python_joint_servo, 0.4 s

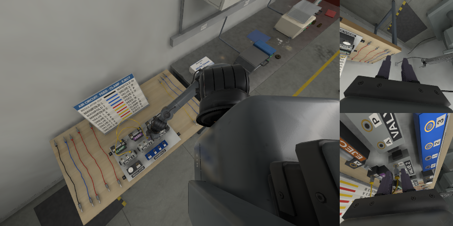R joints -16 46 -35 106 -13 -36 40, 322 -231 89, 42 22 -88, -45 89 0, 26. L joints -48 27 -8 130 10 -38 7, 301 277 216, 68 -1 -73, 18 97 16, 31. Torso joints 736. Base. Head -87 67. Camera 163 -58 965, 2 -39 -92, -100 -5 0
right.servo_j([-0.281, 0.807, -0.614, 1.857, -0.223, -0.637, 0.704])
right.gripper.move(0.026)
left.servo_j([-0.845, 0.473, -0.136, 2.269, 0.177, -0.661, 0.113])
left.gripper.move(0.031)
torso.move(0.736)
base.move(0.000, 0.000, 0.000)
head.move(-1.519, 1.173)

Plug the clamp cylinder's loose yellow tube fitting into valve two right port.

right.servo_j([-0.281, 0.807, -0.615, 1.857, -0.221, -0.637, 0.703])
right.gripper.move(0.000)
